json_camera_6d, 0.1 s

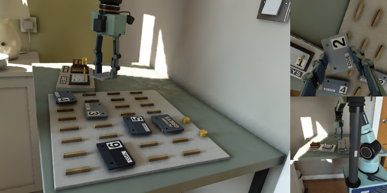R -130 -87 799, -11 92 37, 83 30 -47, 55. Base. Camera 319, 11 -92 -37
{"arm": {"position": [-0.130, -0.087, 0.799], "rotation": [0.546, -0.255, 0.798, 0.830, 0.295, -0.474], "gripper": 0.055}, "base": [0.000, 0.000, 0.000]}

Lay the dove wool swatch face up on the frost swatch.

{"arm": {"position": [-0.146, -0.096, 0.809], "rotation": [0.842, -0.113, 0.528, 0.528, 0.376, -0.761], "gripper": 0.049}, "base": [0.000, 0.000, 0.000]}
